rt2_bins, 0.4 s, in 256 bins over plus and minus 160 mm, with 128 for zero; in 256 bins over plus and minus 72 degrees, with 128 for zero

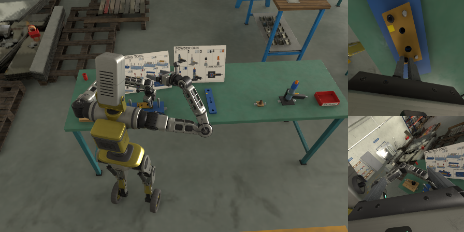R 289 -181 501, 37 91 -20, 83 -42 -36, 110. L 401 -86 72, 0 0 -100, 96 -27 0, 12. Base. Camera -763 -533 1518, 60 14 -79, 22 -98 -1

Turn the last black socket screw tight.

0 128 128 128 128 128 128 0 128 128 128 128 127 46 254 128 128 128
